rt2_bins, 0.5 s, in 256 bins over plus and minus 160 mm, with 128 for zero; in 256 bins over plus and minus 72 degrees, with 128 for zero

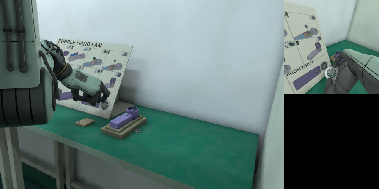R 488 262 75, 39 25 -88, 54 -84 0, 26, tips 22 25 129, 22 86 131, 8 54 76, -14 52 68. Camera -90 -336 368, 80 51 -30, 55 -83 5

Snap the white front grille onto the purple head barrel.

0 172 52 132 128 128 125 231 128 128 128 128 128 128 128 128 128 128 128 128
